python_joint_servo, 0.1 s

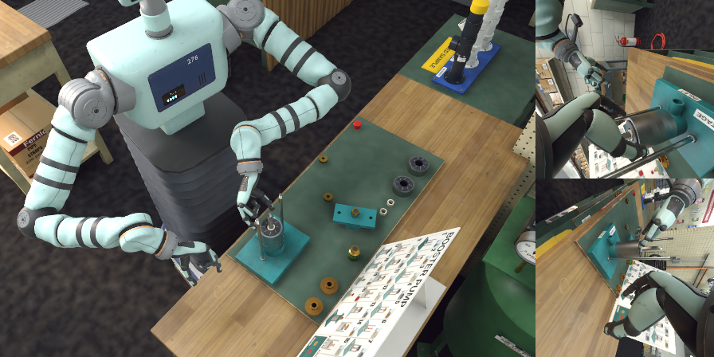R joints 17 55 -15 120 80 -65 -36, 469 -245 144, 58 -11 -81, 18 98 0, 35, tips 12 7 104, 12 72 106, 5 37 62. L joints 67 31 -76 118 39 -83 39, 437 -44 150, 68 16 -72, -22 98 1, 39, tips 14 -5 105, 13 -75 106, 6 -37 53. Torso joints 300. Base. Camera 949 -385 1144, -48 35 -80, 64 76 -5
right.servo_j([0.298, 0.967, -0.265, 2.090, 1.394, -1.134, -0.620])
right.gripper.move(0.035)
right.move_thumb(0.012, 0.007, 0.104)
right.move_index(0.012, 0.072, 0.106)
right.move_middle(0.005, 0.037, 0.062)
left.servo_j([1.165, 0.543, -1.329, 2.068, 0.674, -1.441, 0.680])
left.gripper.move(0.039)
left.move_thumb(0.014, -0.005, 0.105)
left.move_index(0.013, -0.075, 0.106)
left.move_middle(0.006, -0.037, 0.053)
torso.move(0.300)
base.move(0.000, 0.000, 0.000)

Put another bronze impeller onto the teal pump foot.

right.servo_j([0.438, 0.850, -0.370, 1.951, 1.349, -1.136, -0.673])
right.move_thumb(0.012, 0.006, 0.104)
left.servo_j([1.110, 0.592, -1.295, 2.188, 0.714, -1.639, 0.807])
left.gripper.move(0.041)
left.move_thumb(0.014, -0.002, 0.105)
left.move_index(0.013, -0.076, 0.106)
left.move_middle(0.006, -0.036, 0.058)
torso.move(0.301)
